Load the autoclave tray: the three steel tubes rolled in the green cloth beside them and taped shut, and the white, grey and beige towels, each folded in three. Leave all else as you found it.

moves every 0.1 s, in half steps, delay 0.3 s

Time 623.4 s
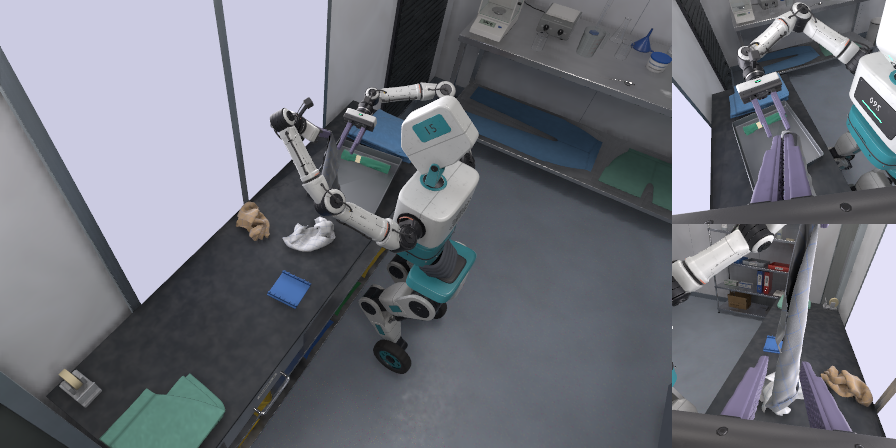C551 R522823605458539418411500545044e625791663 L502780580555564554571499429003e505787504

R496454477500500500495
R494452475
R495452473500500500497
R495454473
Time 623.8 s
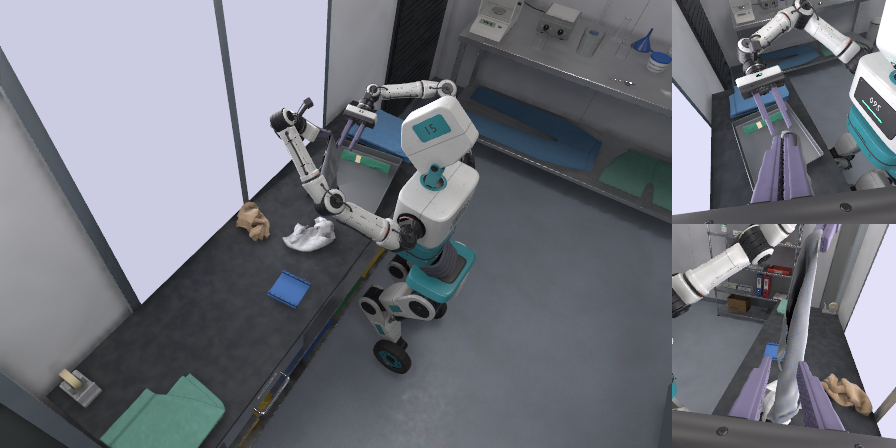C551 R521815601458539418411500546036e624786660 L502780580555564554571499429003e505787504

R495458473
R493462472
R493470472500500500495
R492478474
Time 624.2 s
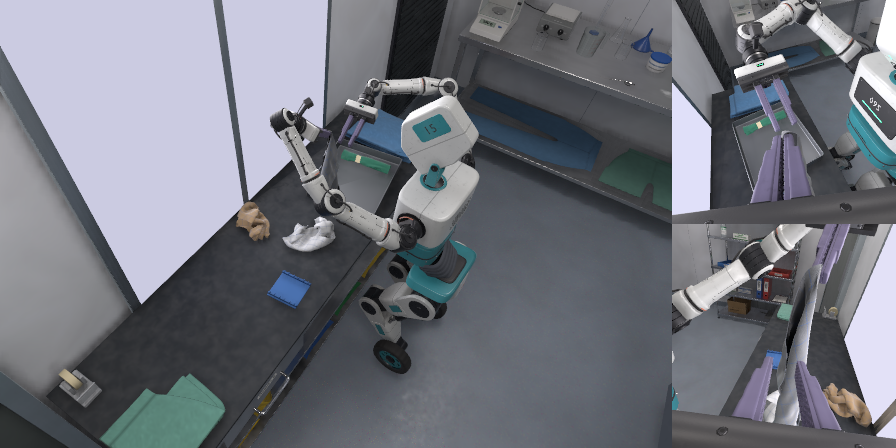C551 R520804595458540418411500546031e623781656 L502780580555564554571499429003e505787504

R492486474
R488494474
R487502471
R487508469
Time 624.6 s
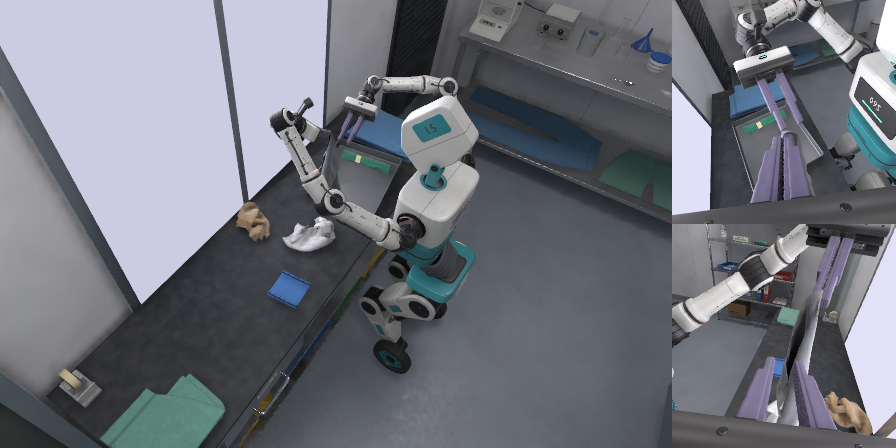C551 R518798589458540418411500546026e621778652 L502780580554564554571499429003e505787504

R485510469
R485510471
R486508473
R491508480
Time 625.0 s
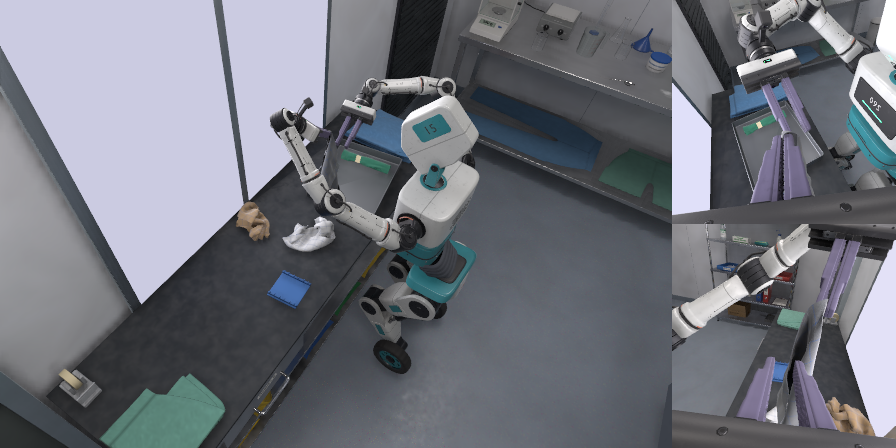C551 R516798583458540418411500546026e618777650 L502780580554564554571499429003e505787504

R494506489
R497502495
hold
R500500500
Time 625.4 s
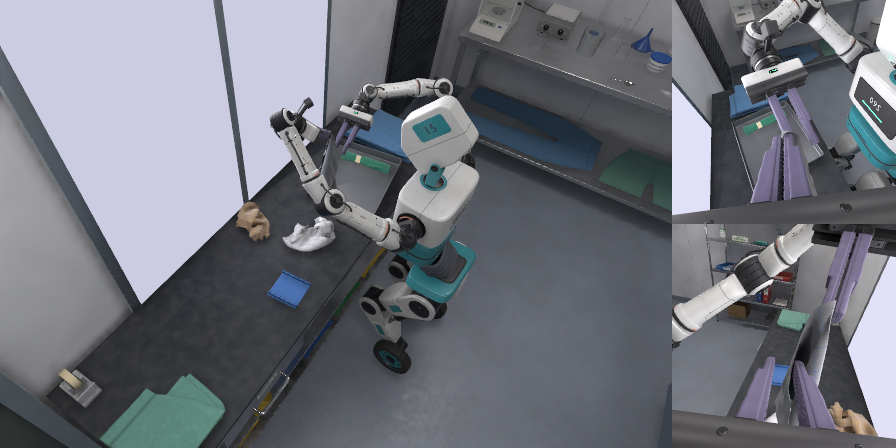C551 R513800577458540418411500545026e615777648 L502780580554564554571499429003e505787504

hold
hold
hold
hold
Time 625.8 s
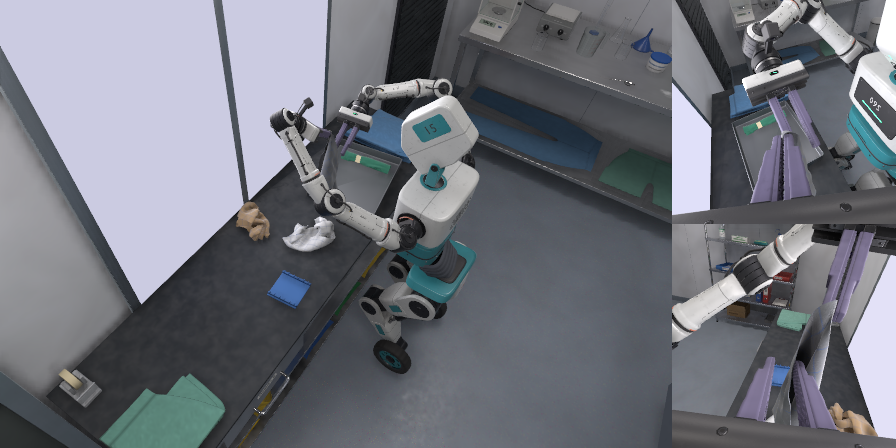C551 R513800576458540418411500546026e614777648 L502780580554564554571499429003e505787504

hold
hold
hold
hold
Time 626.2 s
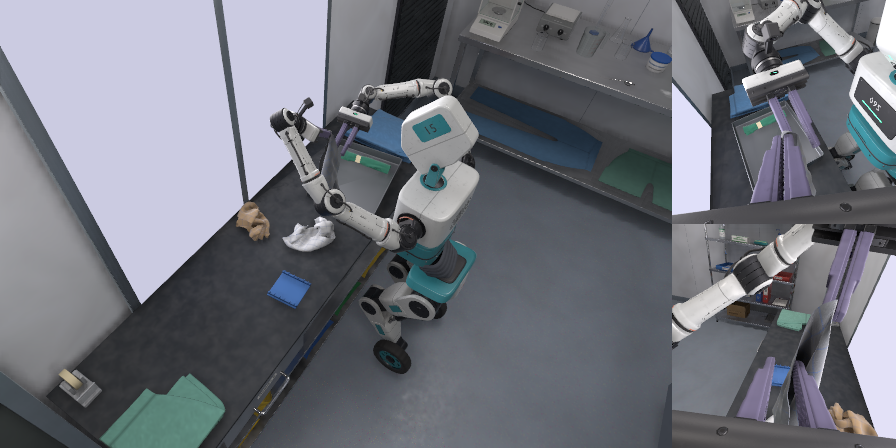C551 R513800576458540418411500546026e614777648 L502780580554564554571499429003e505787504

hold
hold
hold
hold
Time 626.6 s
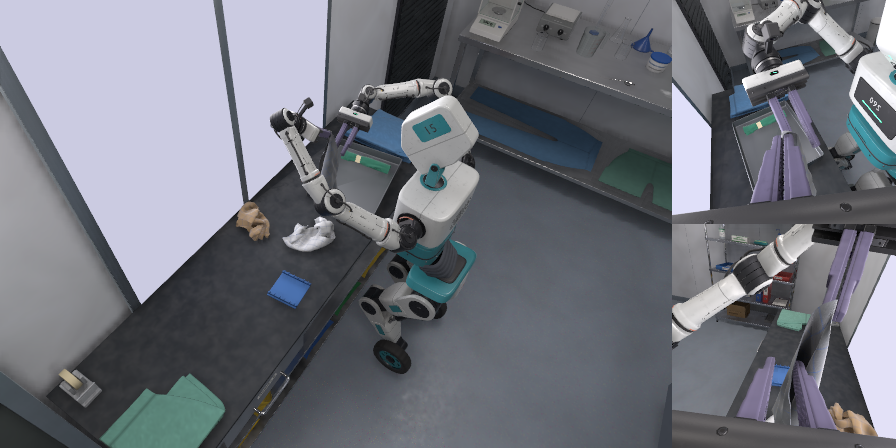C551 R513800576458540418411500546026e614777648 L502780580554564554571499429003e505787504

hold
hold
hold
hold
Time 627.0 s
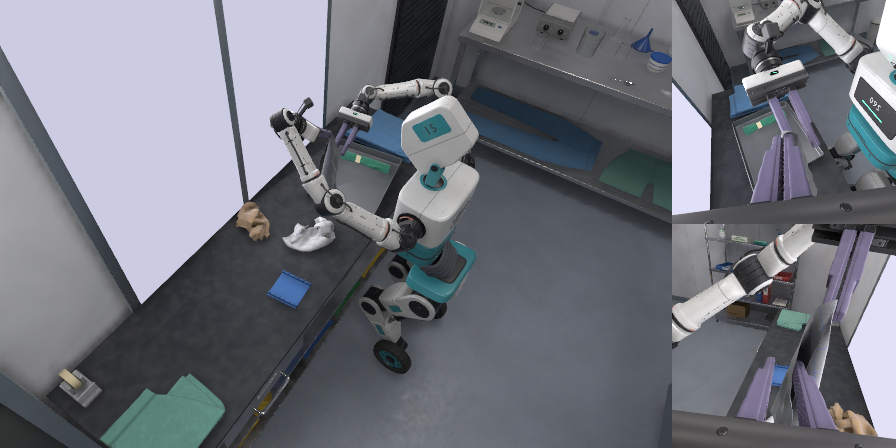C551 R513800576458540418411500546026e614777648 L502780580554564554571499429003e505787504

hold
hold
hold
hold
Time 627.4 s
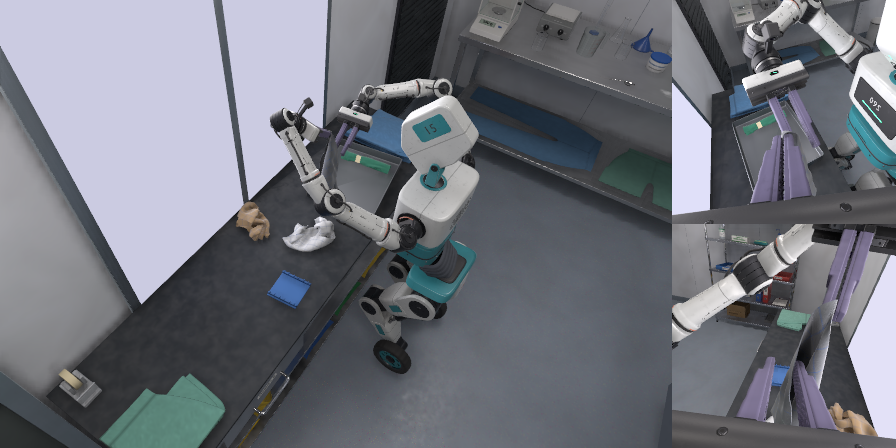C551 R513800576458540418411500546026e614777648 L502780580554564554571499429003e505787504

hold
hold
hold
hold
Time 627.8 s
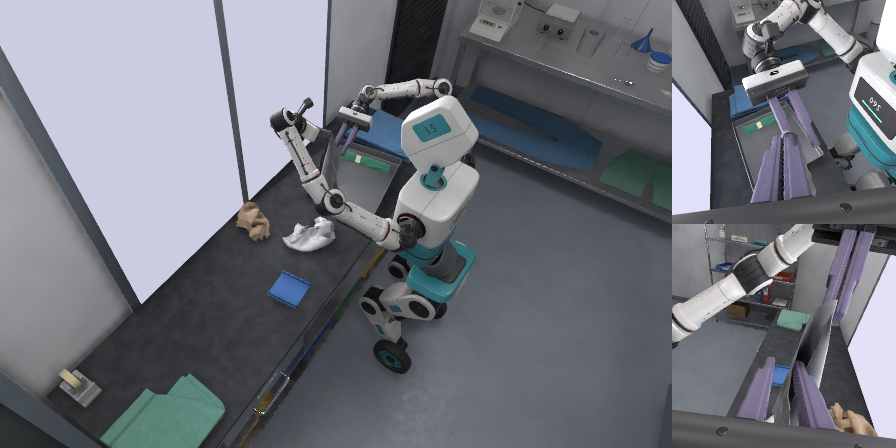C551 R513800576458540418411500546026e614777648 L502780580554564554571499429003e505787504

hold
hold
hold
hold
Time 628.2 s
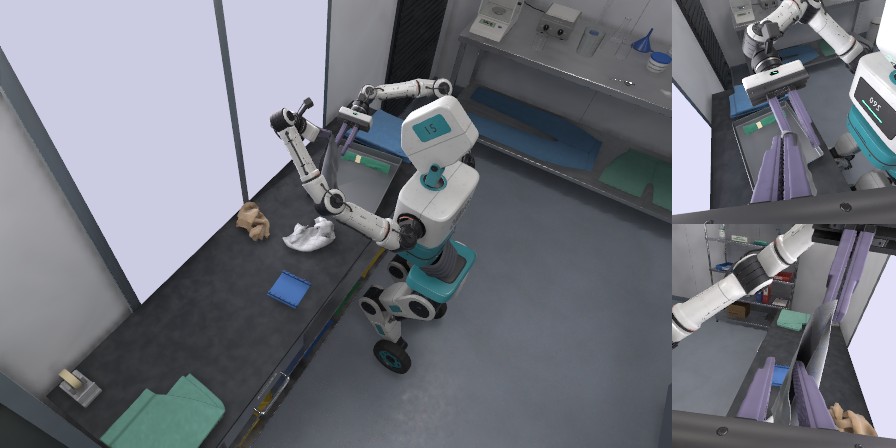C551 R513800576458540418411500546026e614777648 L502780580554564554571499429003e505787504

hold
hold
hold
hold
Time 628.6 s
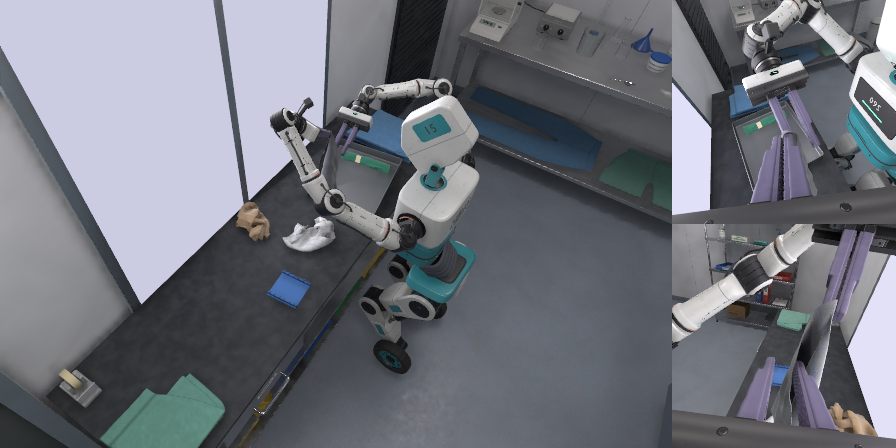C551 R513800576458540418411500546026e614777648 L502780580554564554571499429003e505787504

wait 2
R500506500
R502512502
R501518504
R501520504
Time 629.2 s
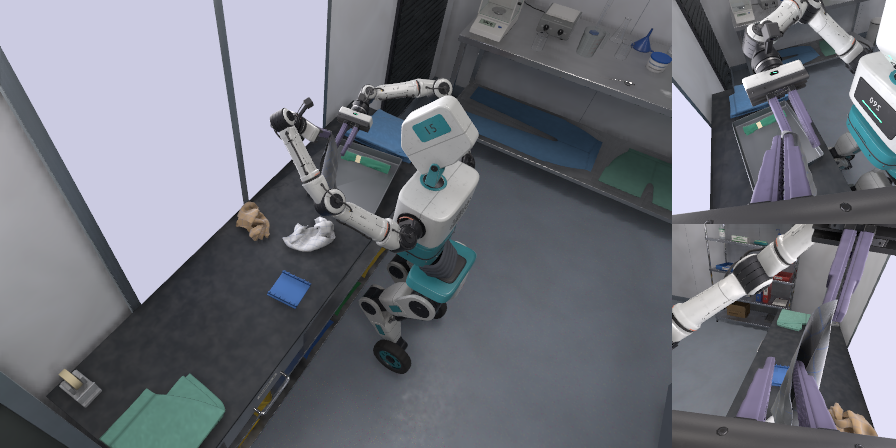C551 R513800576458540418411500546026e614777648 L502780580554564554571499429003e505787504

R501520504
R503522505
R503522505
R501522506
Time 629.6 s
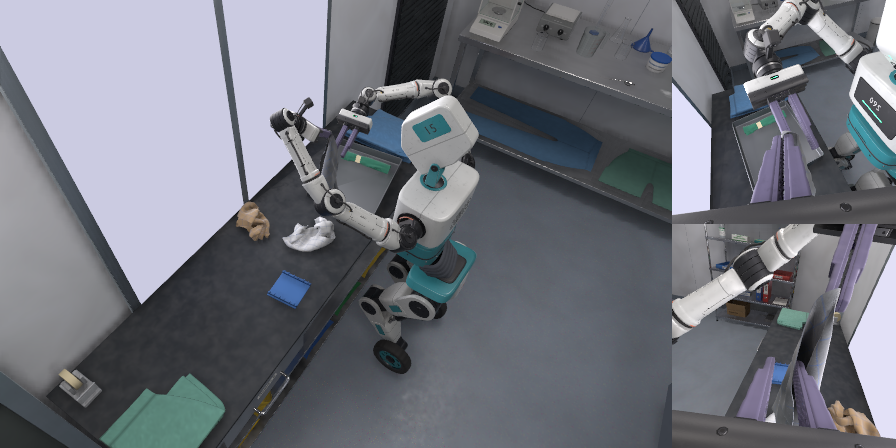C551 R513803577458540418411500546026e614778649 L502780580554564554571499429003e505787504

R501524506e501506504
R503526507e503506505
R505524507e503508509
R505528509e502510513
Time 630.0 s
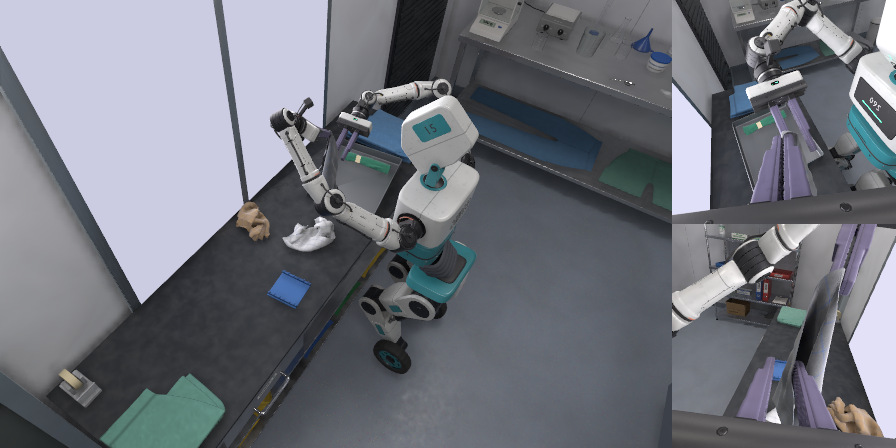C551 R513808578458539418411500546026e615780651 L502780580554564554571499429003e505787504

R504530511e502512513
R502532511
R505532509
R505530509
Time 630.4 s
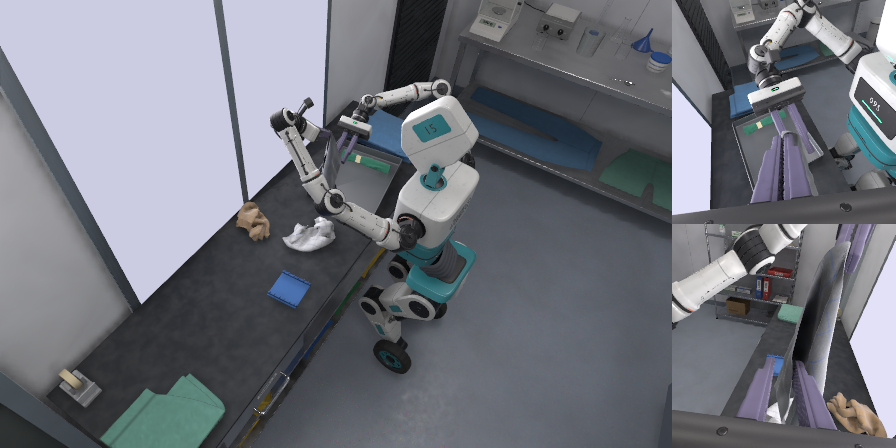C551 R514814580458539418411500546026e615782653 L502780580554564554571499429003e505787504

R504530511
R504528511
R505526509
R503524509
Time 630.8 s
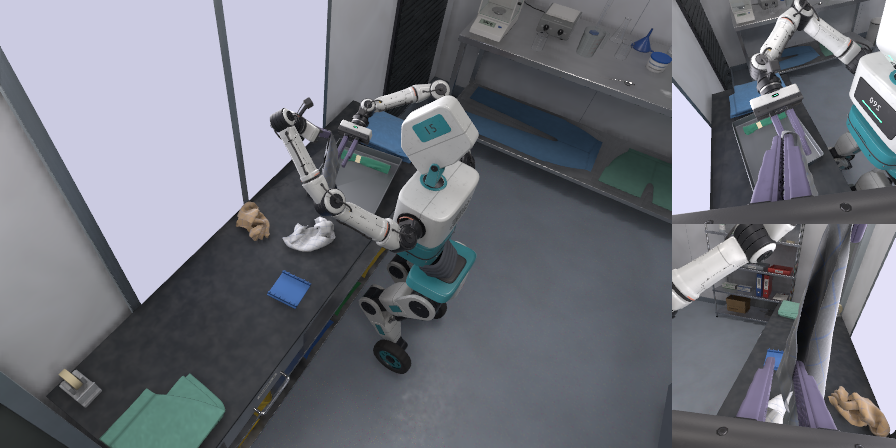C551 R515821582458539418411500546026e615785656 L502780580554564554571499429003e505787504

R503520507
R503518505
R501512504
R499506504
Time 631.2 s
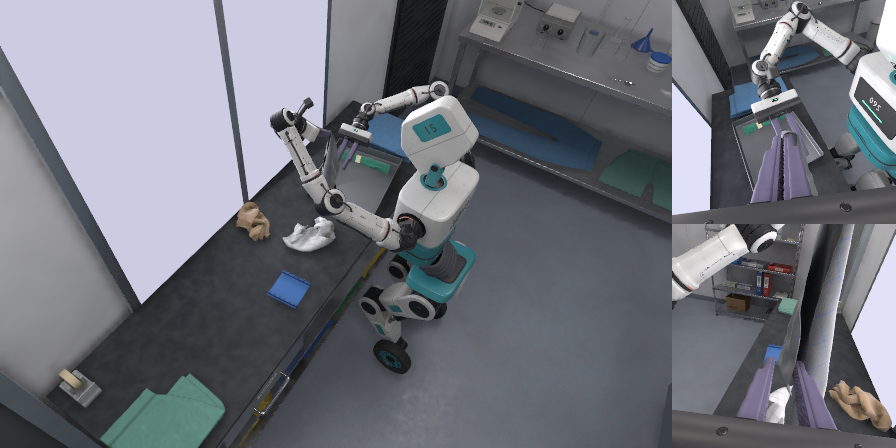C551 R516826584458539418411500546026e616788658 L502780580554564554571499429003e505787504

R500502502
hold
hold
R500500500
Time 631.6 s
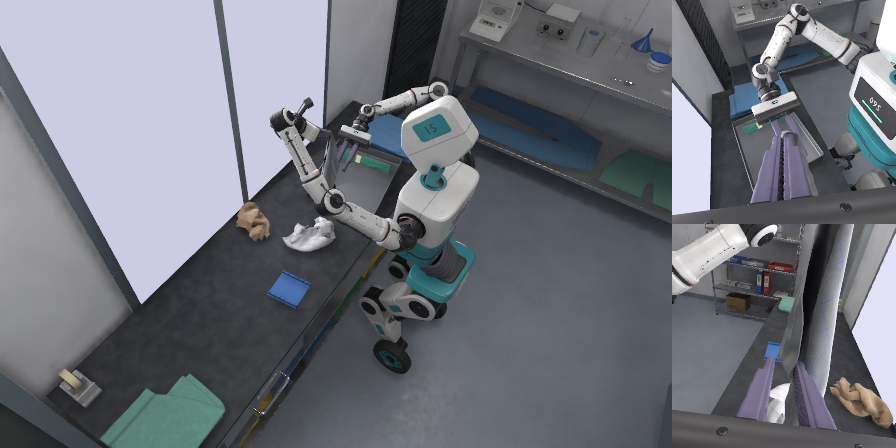C551 R516829585458539418411500545026e616789659 L502780580554564554571499429003e505787504

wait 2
R500500500500500500493
R498500502500500500487
R496502501
R496502499500500500482
R496502499
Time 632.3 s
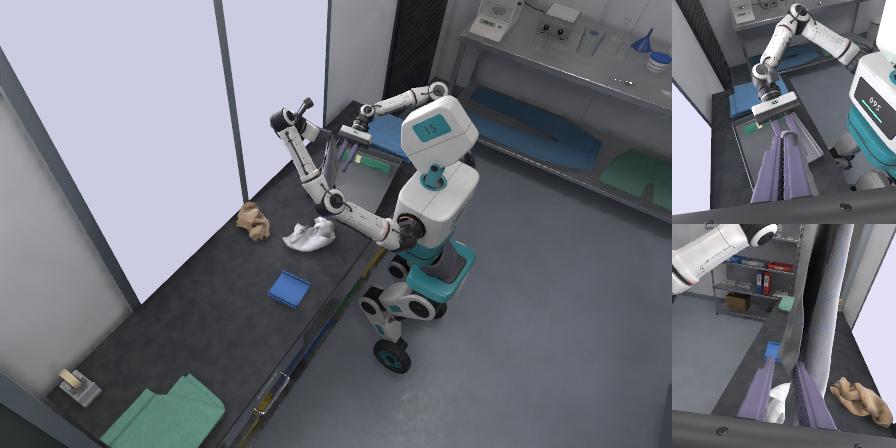C551 R516829585458539418411500546026e616789659 L502780580554564554571499429003e505787504

hold
hold
R500500500500500500495
R498500500
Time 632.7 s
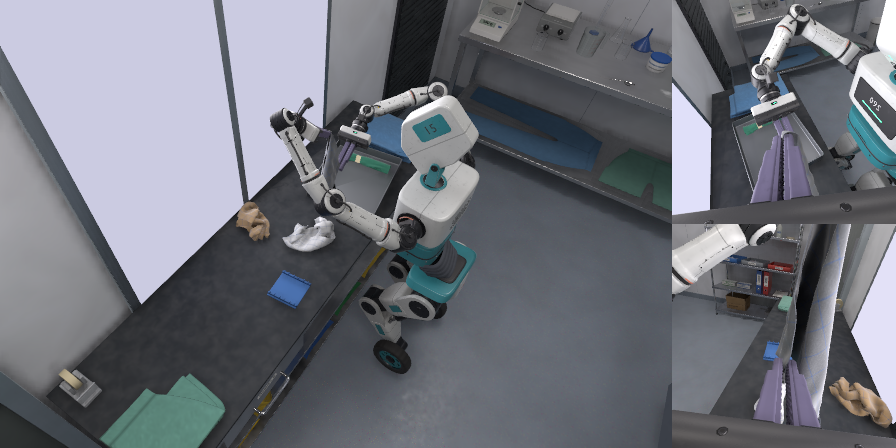C551 R515830585458539418411500546006e615790659 L502780580554564554571499429003e505787504

hold
hold
hold
hold
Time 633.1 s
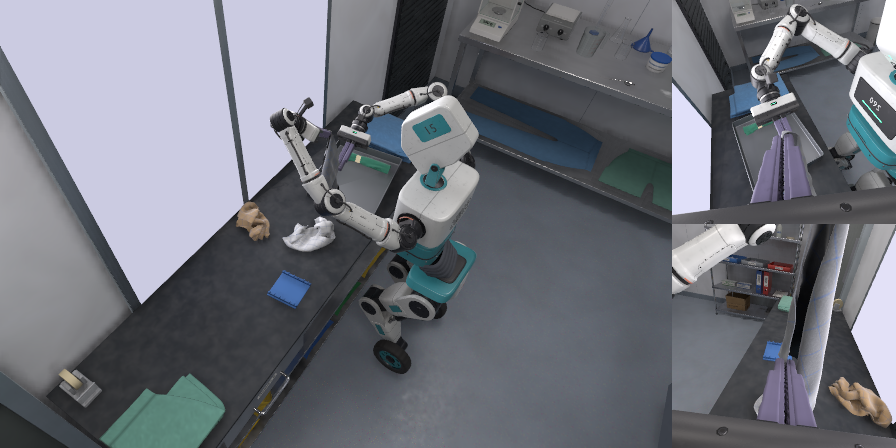C551 R515830585458539418411500546002e615790659 L502780580554564554571499429003e505787504

hold
hold
hold
hold
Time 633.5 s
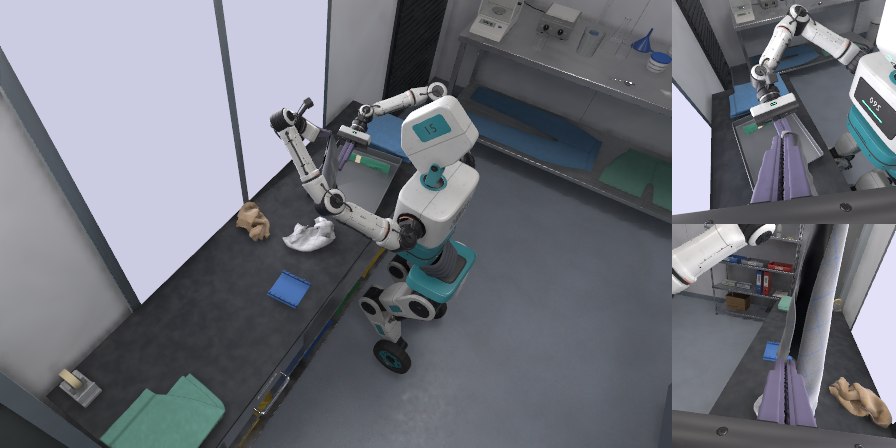C551 R515830585458539418411500546002e615790659 L502780580554564554571499429003e505787504

hold
hold
hold
hold
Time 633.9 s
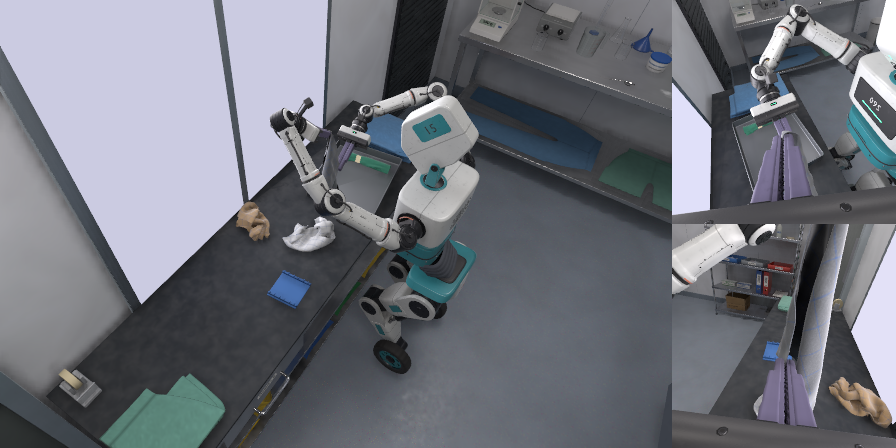C551 R515830585458539418411500546002e615790659 L502780580554564554571499429003e505787504

hold
hold
hold
R504496513502500498500 L499500504501496504500
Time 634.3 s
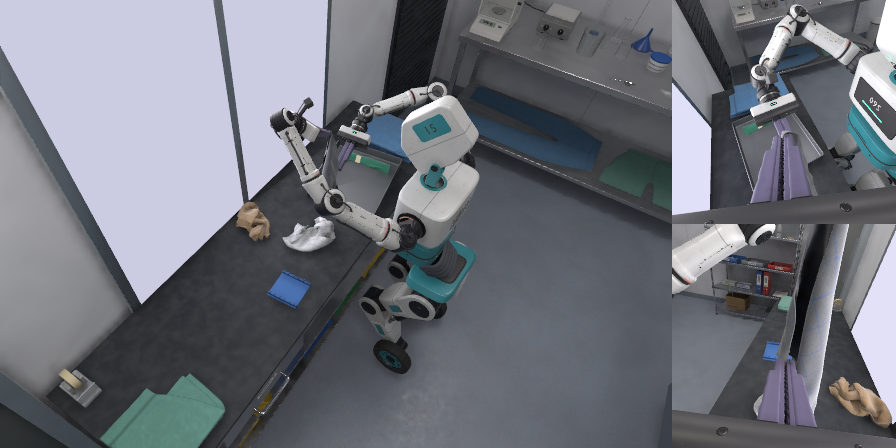C551 R515830585458539418411500546002e615790659 L502780580554564554571499429003e505787504

R508492526506502499500 L499502506503492509500
R511490532509504497500 L499504508504490511500
R512488537509504497500 L498506510506488513500
R511486540511504496500 L498504512506486515500
R513484543511504496500 L498504512505486517500e506494465
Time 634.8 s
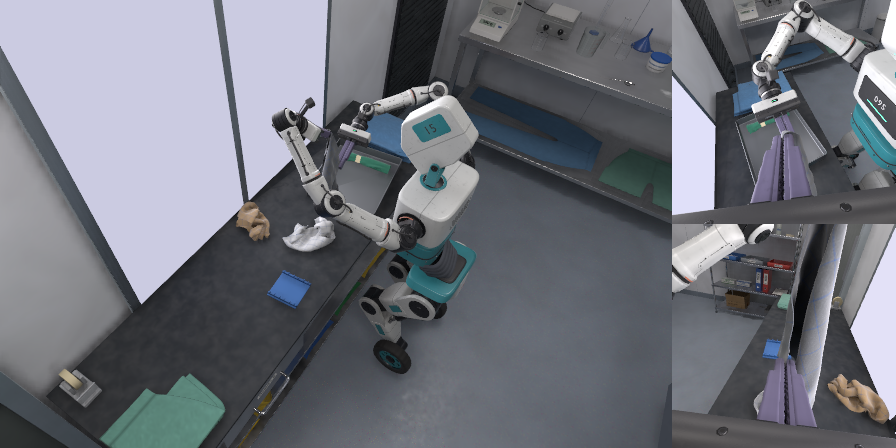C551 R516829588458541419411500546002e616789659 L502780580551565556573502431003e505787501

R515484545513504496500 L498504514505486517500
R516484549513504496500 L498506514506484515500
R514484551513504494500e521490497 L498506514504486515500
R514484549513504496500e516494499 L498506514502486513500
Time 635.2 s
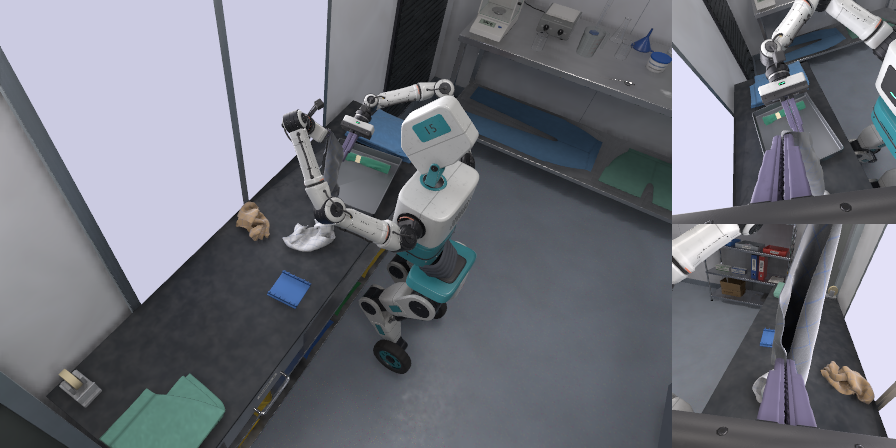C551 R518826596456548424413499549002e621784658 L502781583537568563578513439003e505787494

R512484549513504496500e514496500 L500506514500486510500
R510484546513504496500e512498502 L500508512499488508500
R508484546513504496500e508496499 L500508514497490506500
R508486546514504498500e506498499 L499510516497490506500
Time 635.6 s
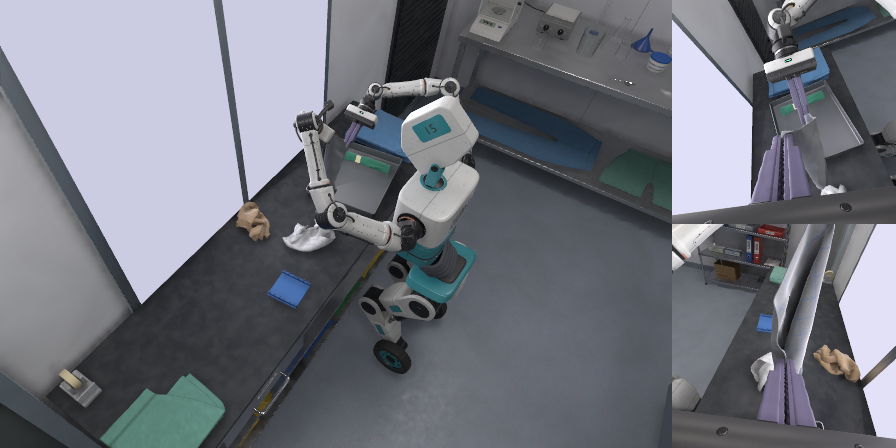C551 R521822607456557430414496551002e626782657 L501783586523570568582523448003e506786489

R506484548514504498500e504500501 L501512518495490505500
R504482547514504498500 L501512518493490503500
R504482549516504499500 L498514522493490505500
R504484549516504499500 L498516522493492505500
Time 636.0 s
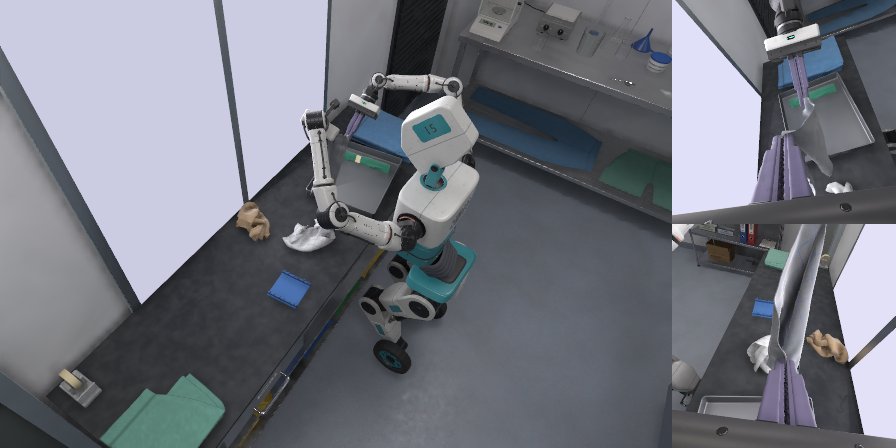C551 R523819618455564438416493553002e628781657 L501784589513572568585527455003e507785488

R502482549516502499500 L500516522493492505500
R502484549516502499500e493496495 L500516524493492505500
R502486549516504501500e496502501 L498516524493492505500
R500488549516504501500e494500499 L498518524493492505500
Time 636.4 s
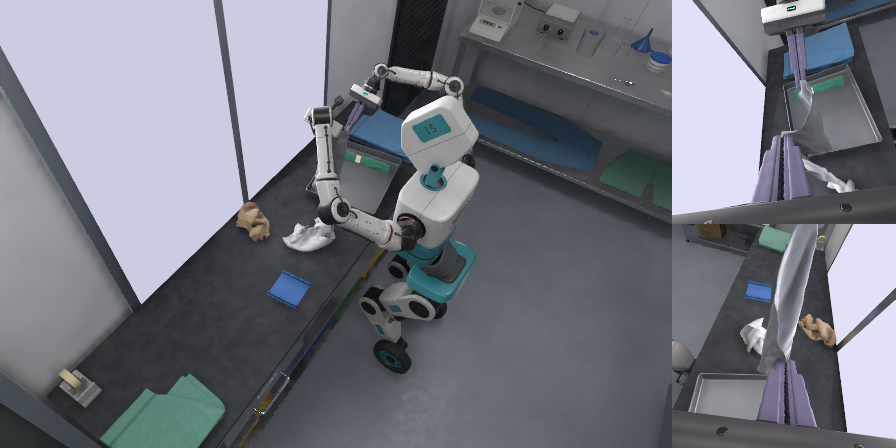C551 R524815629454571447417487555002e629780656 L501788594506576565587527460003e508782492

R500490547516502499500 L498518524493492505500
R501492543514502498500 L500518522493492505500
R501494543514502498500 L500518524493494505500
R500496545514502498500 L500518526493494505500
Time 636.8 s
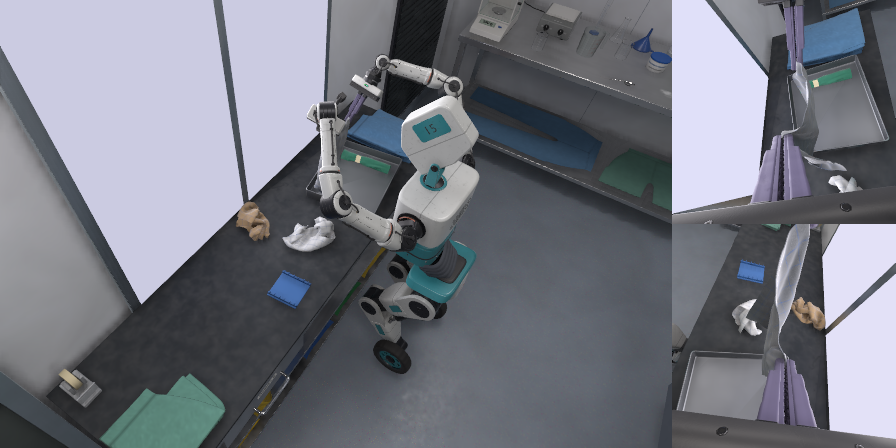C551 R524812638453576456418481554002e627779655 L501791598500579561589528463003e510780497

R499498544516504499500 L500522526491494505500
R500498547516504499500 L499524528491494507500
R500496549516502499500e486504500 L501524531491494507500e518486538
R500498547516502499500e484506501 L501526531489494506500
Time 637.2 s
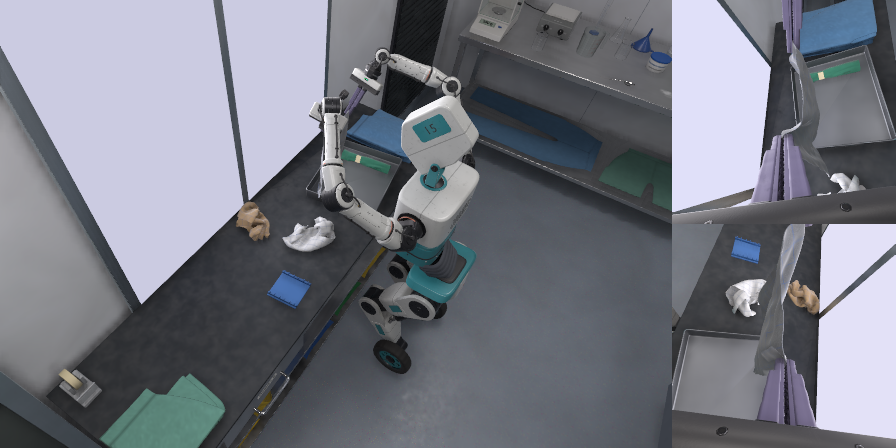C551 R524810649454582466419476553002e624778654 L500795604494583556589529466003e511778503

R499498544517502497500e485502495 L499524530489494506500
R499498542517502497500e485498493 L499524528491494507500
R497498540514502498500e487496494 L500522526493496507500
R500498536513502498500 L500520524493496505500
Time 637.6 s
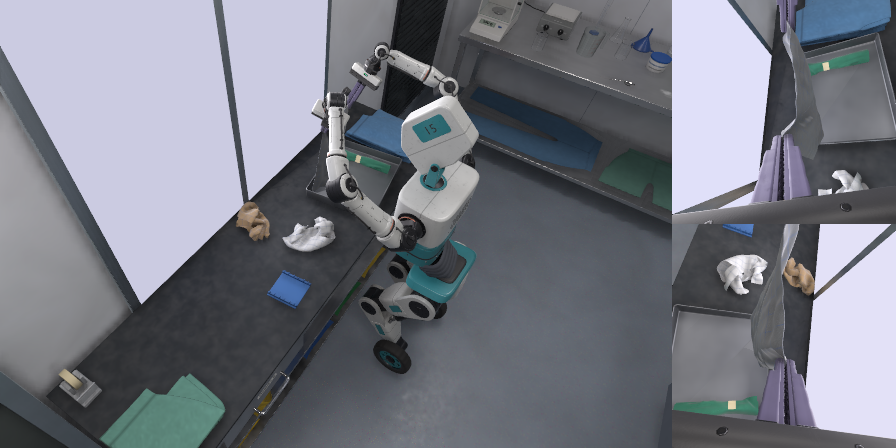C551 R524810659454586477419470551002e622779653 L500801611488587548590531468003e515776511

R499498532511502498500 L501518520493496505500
R500500526510502500500 L499516516493496505500
R499500518 L500510512
R500498510504502501500 L501506508498498502500
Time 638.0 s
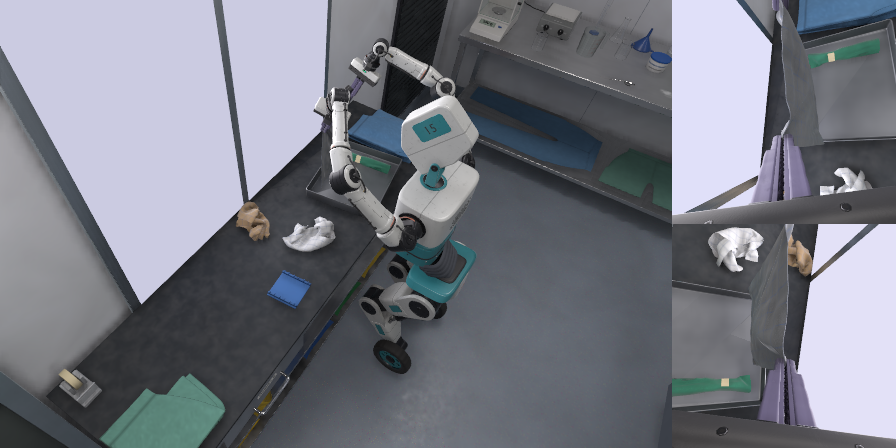C551 R523809668455589487419466549002e618778651 L500806617482589542589532469003e517775519

R499500504
hold
hold
hold
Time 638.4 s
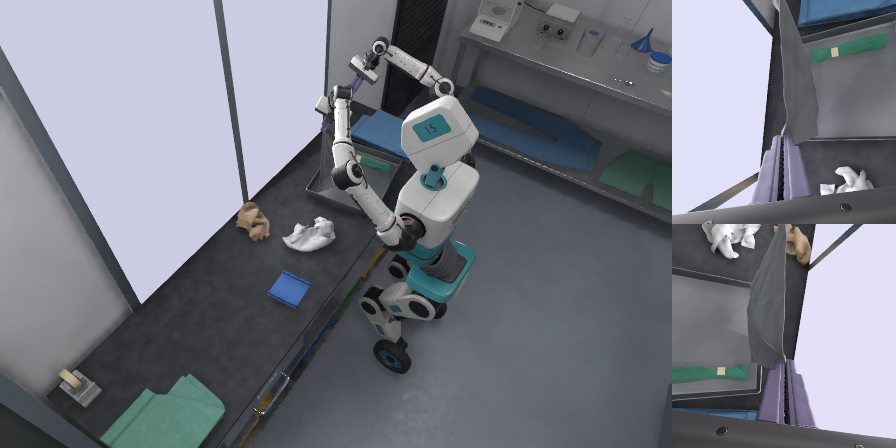C551 R523809672455589492420464548002e617778651 L500808619479590538589533470003e519775524

hold
hold
hold
hold
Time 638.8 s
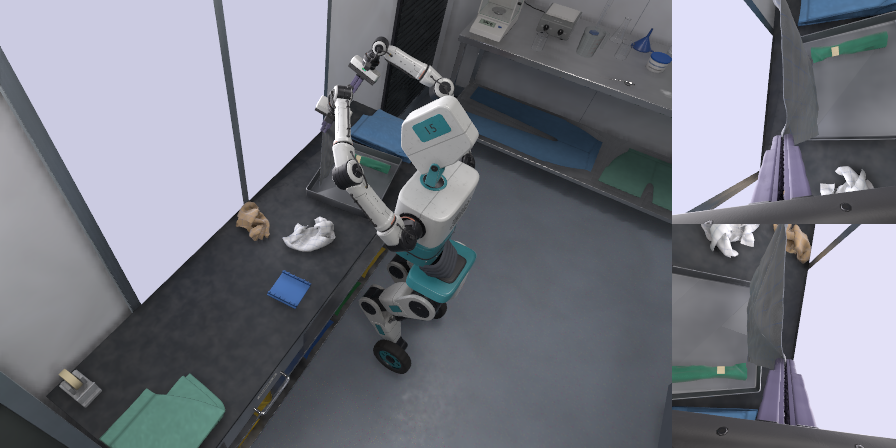C551 R523809672455589492420464548002e617778651 L500808619479590538589533470003e519775524

hold
hold
hold
hold
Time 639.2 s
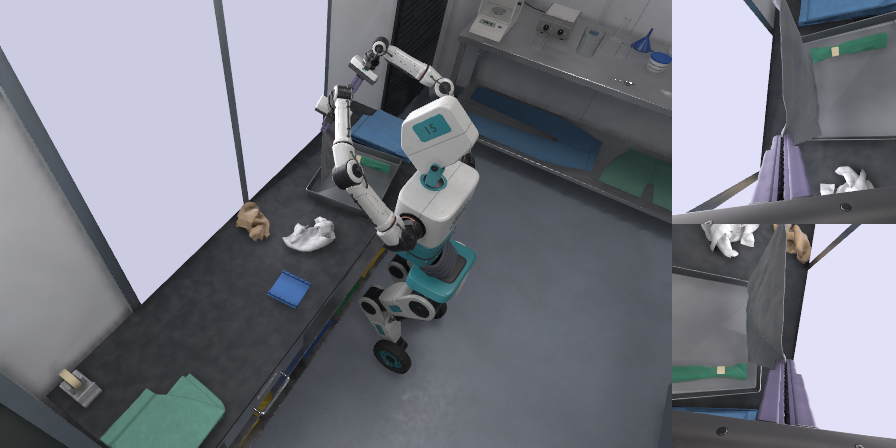C551 R523809672455589492420464548002e617778651 L500808619479590538589533470003e519775524

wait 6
R494504501 L494504501
R489510504500498498500 L489510504
R485514506 L485514506
R483516507500500498500 L481516505498500500500
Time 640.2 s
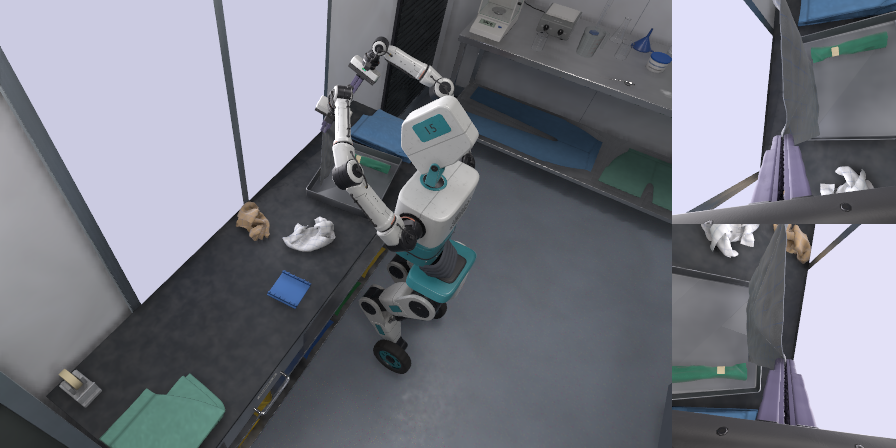C551 R523809672455589492420464548002e617778651 L500808619479590538589533470003e519775524

R483516507500500498500 L481516505
R481518507 L481518507
R483520505500500498500 L483520507
R485520506 L485520506500500502500
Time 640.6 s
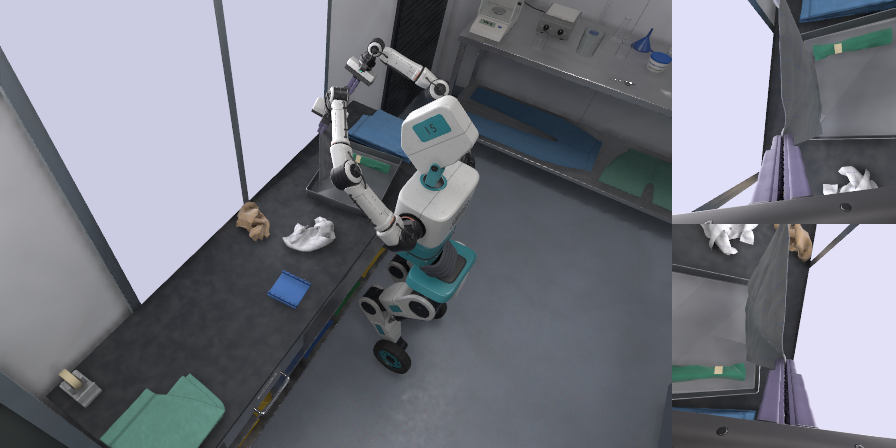C551 R520812674457590492419466547002e613780650 L496811620480591537589533470003e518777525

R489518506500500498500 L487520504
R493520505 L491518503
R498520500502500498500 L498520500498500500500
R504520499 L503520496
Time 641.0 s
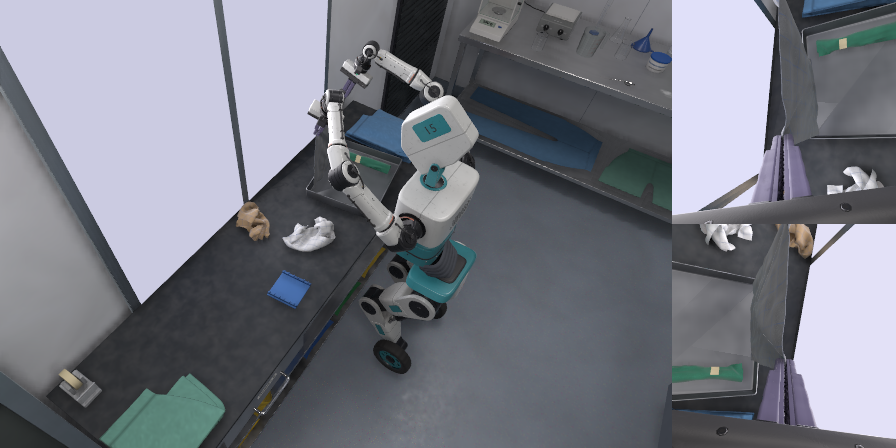C551 R516817675458591492418467547002e608782650 L493816622479591537589533469003e516779527

R506518499 L507520497498500502500
R509520497e519508518 L507520495e499498492
R509520495502498500500e522508516 L509522495e500496490
R511520496e522502512 L511518494e495496491
